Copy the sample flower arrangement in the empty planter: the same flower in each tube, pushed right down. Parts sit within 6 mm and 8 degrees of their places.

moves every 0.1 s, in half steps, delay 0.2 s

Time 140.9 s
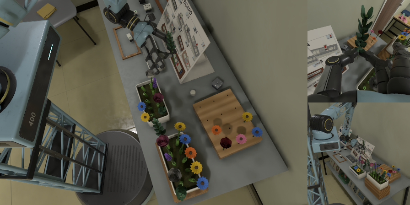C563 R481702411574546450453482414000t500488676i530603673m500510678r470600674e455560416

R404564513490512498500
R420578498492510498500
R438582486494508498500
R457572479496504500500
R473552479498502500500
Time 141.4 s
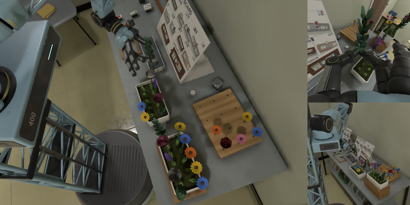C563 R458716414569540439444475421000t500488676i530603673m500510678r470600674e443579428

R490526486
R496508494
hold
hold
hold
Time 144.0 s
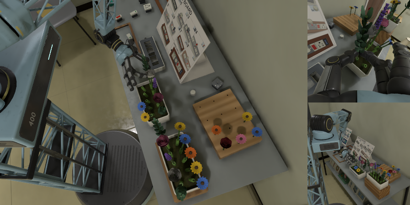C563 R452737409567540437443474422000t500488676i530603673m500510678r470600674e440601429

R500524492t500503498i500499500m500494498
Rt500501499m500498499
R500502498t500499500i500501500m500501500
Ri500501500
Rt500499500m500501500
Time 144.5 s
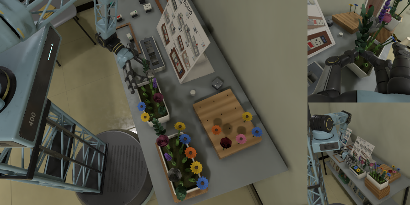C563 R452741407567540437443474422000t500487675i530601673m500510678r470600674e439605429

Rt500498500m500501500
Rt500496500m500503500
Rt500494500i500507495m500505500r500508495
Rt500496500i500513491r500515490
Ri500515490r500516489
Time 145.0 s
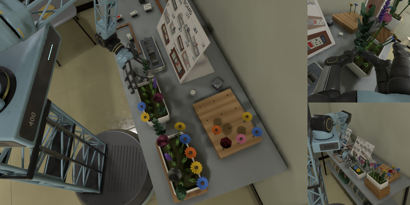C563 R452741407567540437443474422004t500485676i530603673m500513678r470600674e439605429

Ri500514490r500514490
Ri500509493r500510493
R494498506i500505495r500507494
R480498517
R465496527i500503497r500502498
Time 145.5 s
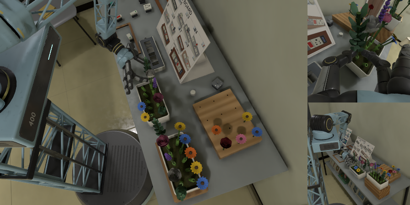C563 R452741407567540437443474422012t500481676i530622659m500517678r470622659e439605429

R455496535
R451490541i500505496
R447482545i500505496
R449472545i500503497
R459462543
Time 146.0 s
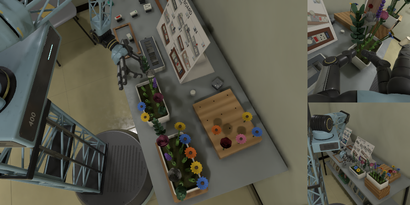C563 R443740414567540437443474422012t500481676i530622659m500517678r470625657e434606432

R477456535502504500500
R499450526502506500500i500503497
R522440517502512500500
R542422517504518500500
R560410510506526500500
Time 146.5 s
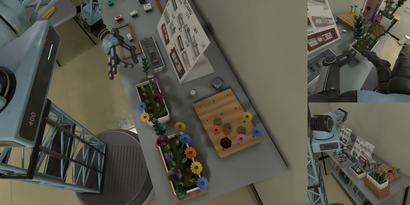C563 R435731423566541437442475423012t500481676i530622659m500517678r470625657e430599435

R574408500506530500500
R588420484506534498500
R595434469508536498500
R599452455508538498500
R601466445508540498500
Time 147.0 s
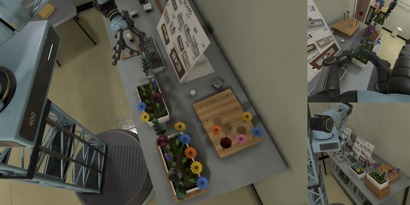C563 R450710425551545426427478436013t500481676i530622659m500517678r470625657e446580426

R598484437508540496500
R596494433510540494500
R590506428508540494500
R588512424508540494500
R586522422508540496500
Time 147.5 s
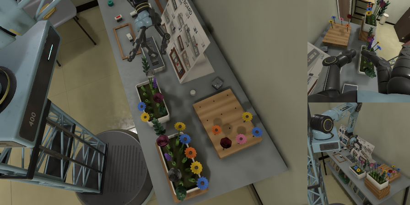C563 R474703411525550417409485463013t500481676i530622659m500517678r470624657e466571408

R586526420508540494500
R584532418508538494500
R580536416508534494500
R576542416506532494500
R572546416504530494500
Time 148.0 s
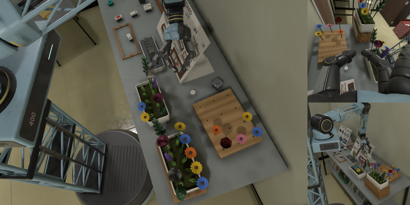C563 R495709392498554416401491496013t500481676i530622659m500517678r470624657e481574388

R572548416504524494500
R568550416504518494500
R566554414504512496500
R564558416
R560558418
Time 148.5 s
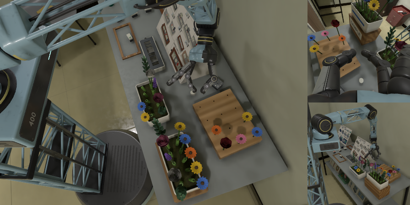C563 R514720371481558421402495520013t500481676i530622659m500517678r470624657e491585371

R556558422
R546552435
R535542451
R521526471
R510512486
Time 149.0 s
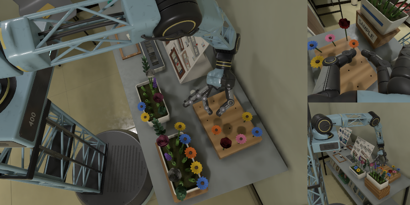C563 R528735351478559422403495523013t500481676i530622659m500517678r470624657e494600360

hold
hold
hold
R498522496
R496546492
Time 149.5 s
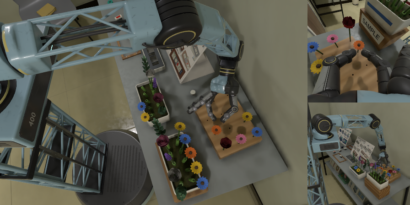C563 R531738348479559422403496522013t500481676i530622659m500517678r470624657e494604358

R492564484
R491564478500498498500
R489554468
R491538464t500502500i500502498m500497500
R491520464t500505500m500494500
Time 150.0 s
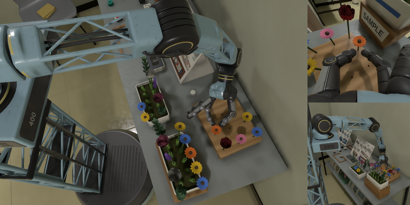C563 R530749345479559422403496522013t500481676i530622659m500517678r470624657e492614357

R491510470500500500500
R496502482t500505500i500503497m500494499
R498500492t500505500m500494499
Rt500502499i500503497m500496498r500499501
Rt500504498i500499501m500492496r500494505
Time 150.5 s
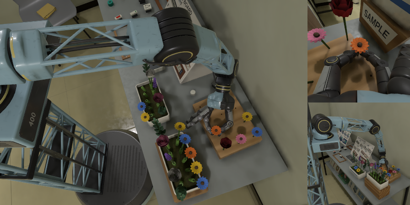C563 R528755337480559421402496522003t500485676i530621660m500511678r470624657e493616354

Ri500496503r500493506
R500490498t500505498i500494505m500492497r500492506
R500472498i500494504r500492506e506466504
R500450498i500494505r500492506
R500434500i500495503r500492505
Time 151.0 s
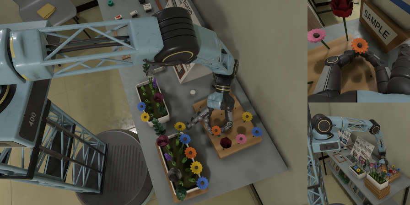C563 R528754337480559421402496522001t500486676i530617664m500510678r470618663e493616354

R500428502i500494504r500492505
R500430502r500492505
R500446500i500495503r500493504
R500472500
hold
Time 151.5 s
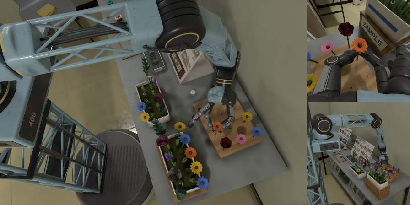C563 R528739337481559422402497521000t500486676i530608670m500510678r470605671e496599353

Rt500505498i500497501r500498501
hold
R498498502i500497501
R490486514
R481470531
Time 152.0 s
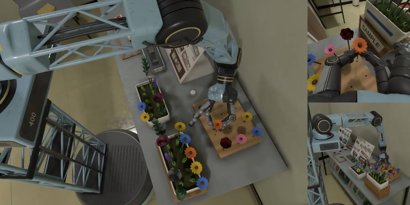C563 R528736337480559421402496522000t500486676i530602673m500510678r470600674e496596353

R467450549
R458438559
R450430567498494498500
R444430570498488496500
R438430568496482494500
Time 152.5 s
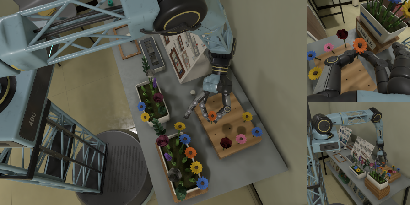C563 R522727346481559421402497521000t500486675i530601673m500509678r470600674e496587356

R436430566496476492500
R432432562496472490500
R426434560496470488500
R420438556496468486500
R415442554496466486500
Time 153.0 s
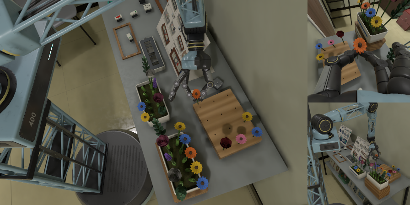C563 R507710362499558418400504503000t500486675i530601673m500509678r470600674e489566371

R409448546498466486500
R401458539500466488500
R393474529500468488500
R388492519502470488500
R390518507502474490500
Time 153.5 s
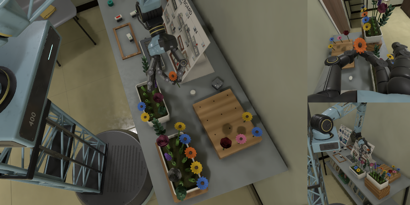C563 R486696374531555422405516474000t500486675i530601673m500509678r470600674e474549390

R398540497502478492500
R408562491500484494500
R420576490500490496500
R428586490
R438592494
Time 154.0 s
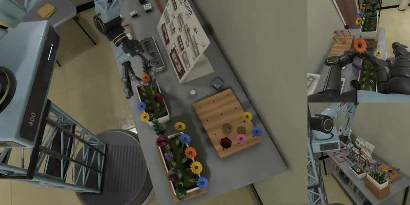C563 R460702376552552432415525454000t500486675i530601673m500509678r470600674e460556410

R446592497
R456586503
R470570507
R482552506
R492528504
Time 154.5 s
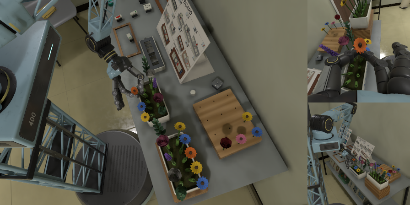C563 R445724375553551433416525453000t500486675i530601673m500509678r470600674e453582421

hold
hold
R502498500502498500500
hold
hold
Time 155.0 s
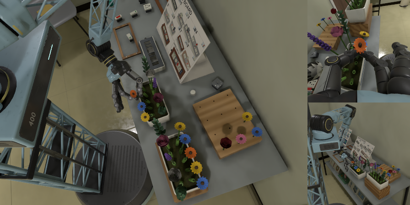C563 R443731376553552433416525453000t500486675i530601673m500509678r470600674e451589422

hold
R500512506500498500500
R500522512500496500500
R502528514
R504524510
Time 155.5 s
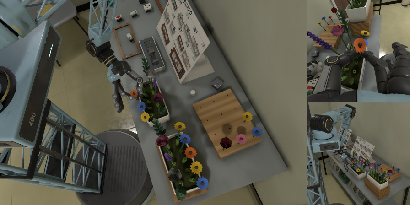C563 R443733378554552434417526451000t500486675i530601673m500509678r470600674e450590423

R506522504
R506520502
R504518502
R504514502
R502508500
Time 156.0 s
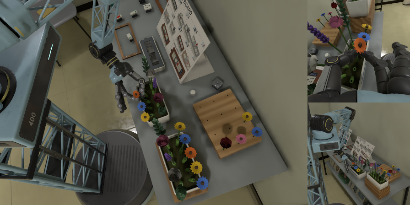C563 R444738379555552434417526451000t500486675i530601673m500509678r470600674e449595423

hold
Rt500505498i500499501m500494498
R500500500
hold
R502506500
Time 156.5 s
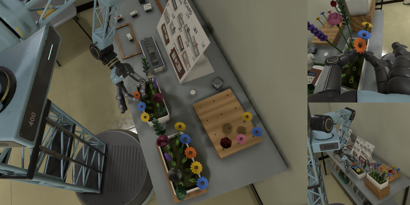C563 R444740379555552435417526451000t500487675i530601673m500509678r470600674e449596423

R506516500
R508524502
R508526502
R504520502t500502499m500497499
R500508500t500499500m500499500
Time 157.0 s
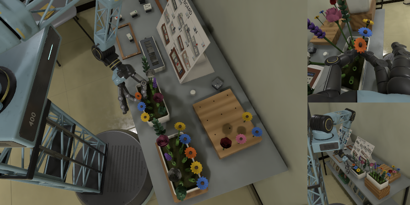C563 R446743380555552435417526451000t500487675i530600674m500510678r470600674e449599423

R500500502m500501500
Rt500499500
R500498500t500499500m500501500
Rt500498500m500501500
Rt500495500i500502499m500505500r500502499
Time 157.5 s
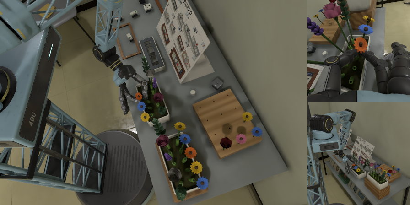C563 R446744380555552435417526451002t500485675i530600674m500511678r470600674e449601423

Rt500495500i500513492m500506499r500513493
Ri500516490r500516490
Rt500499500i500516489m500502500r500516489
Ri500513491r500512491
R498498502i500509493r500509493
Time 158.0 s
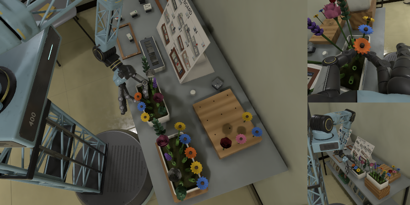C563 R446744380555552435417526451013t500480675i530615665m500517678r470615665e449600423

R490492512
R481486525i500502498r500502498
R473478535
R469470539i500501499r500501499
R463456539i500504496r500503497
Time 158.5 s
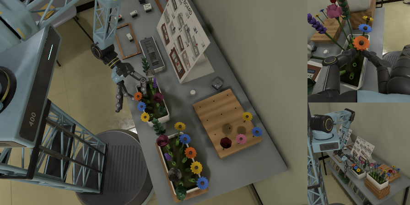C563 R443742384555552435417526451013t500480676i530622660m500517678r470623659e447598425

R461444535
R467442525
R478448515i500503497
R502448506498500502500
R526440503498498504500i500503497
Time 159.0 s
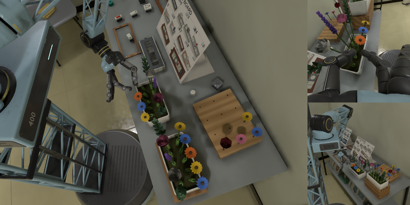C563 R435731391555553435417526451013t500481676i530622660m500517678r470622659e444590428

R552426499496496506500
R568416496496496508500
R582414492494494512500i500503497
R592424487492494514500
R602440481492492514500
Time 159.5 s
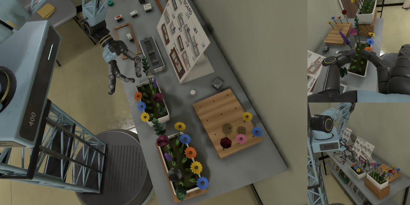C563 R447711392554555436417519447013t500481675i530621661m500517678r470622659e453567419

R607456479492492512500i500503497
R611472473492492512500
R613488471494492514500i500503497
R615504467494492514500i500503497
R615514465494492512500i500506494
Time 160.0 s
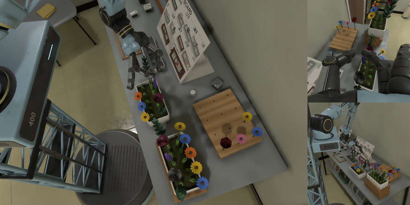C563 R471701387551556435419506441013t500481675i530619662m500517678r470622659e462554406

R611524463496492508500i500507494
R609530465498494506500
R607538463500496504500i500505496
R607542463i500502498
R603548461i500501499
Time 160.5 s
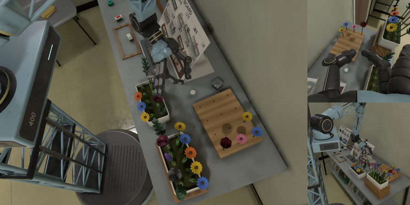C563 R499706378549558435422496437013t500481675i530623658m500517678r470622659e474554393

R601550463
R599552461
R599554463
R597556461
R595558463
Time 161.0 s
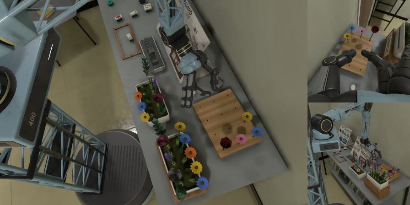C563 R525718369549559435422496437013t500481675i530624657m500517678r470622659e482565384

R591558463
R585554468
R567544474
R548534483
R524520491
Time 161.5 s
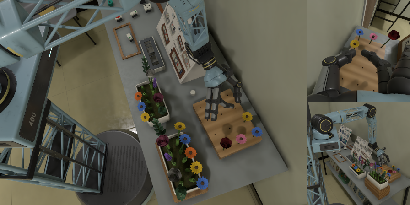C563 R549732360549559435422496437013t500481675i530624657m500517678r470622659e489582375

hold
hold
hold
hold
R500524498
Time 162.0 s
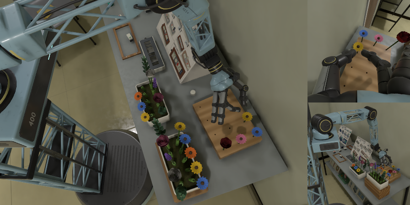C563 R553735358549559436423496437013t500481675i530624657m500517678r470622659e490587372

R502546494500498500500
R506566486
R514564482
R517554476
R521536471t500501500m500498500r500502498
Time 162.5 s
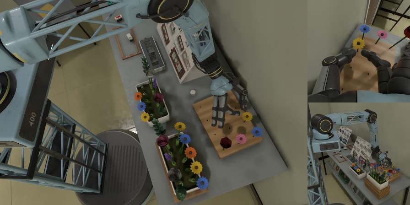C563 R554745357550559436423496436013t500481675i530624657m500517678r470622659e490595372

R521520471t500504500m500495500
R519510475
R510504486t500504500m500495500
R504500494t500504500m500495500
Rt500499500m500495500
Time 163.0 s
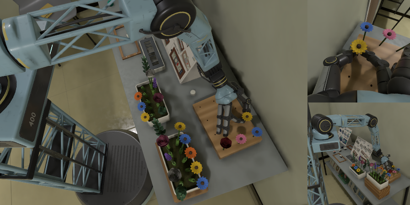C563 R559752351550559436423496436006t500484675i530624657m500513678r470621660e491604368

R500500498t500501500m500498499
Rt500504499i500496503m500494497r500500499
Rt500505498i500493506r500496503
R500496500t500506498i500493506m500494497r500494504
R500480498i500492506r500496503
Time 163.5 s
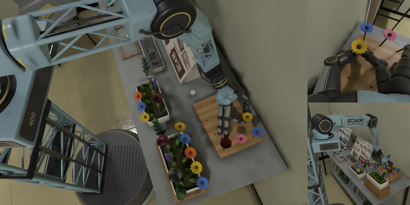C563 R559752350550559436423496436001t500485676i530621660m500509678r470617664e491604367

R500460498i500492506r500499501
R500440500i500492506r500501499
R500430500i500492505
R502430500
R500438498r500497502
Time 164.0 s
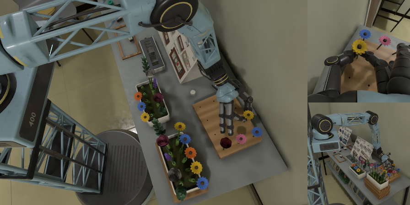C563 R559743350550559437423497436000t500486675i530610668m500510678r470611668e492597367

R500460500i500496502r500495503
Ri500495502r500495503
hold
Ri500497501r500496502
hold
